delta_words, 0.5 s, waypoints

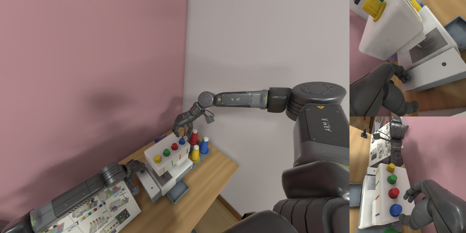R 42 466 413, 0 100 0, -100 0 -9, 34, tips 14 22 124, 24 71 126, 6 71 125, -10 41 66, -21 39 60. L -209 659 281, -20 98 1, -54 -10 -84, 52, tips 15 -13 124, 24 -80 125, 7 -80 125, -10 -40 66, -22 -39 60. Base. Camera 780, 0 64 77, 100 0 0

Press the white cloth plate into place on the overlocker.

R near 1 close 1t500500500i500500500m500500500l501500499 L down 20 near 1 tipaway 0 close 1t500500500i499499500m500500500r500500500l500500500 B500500500
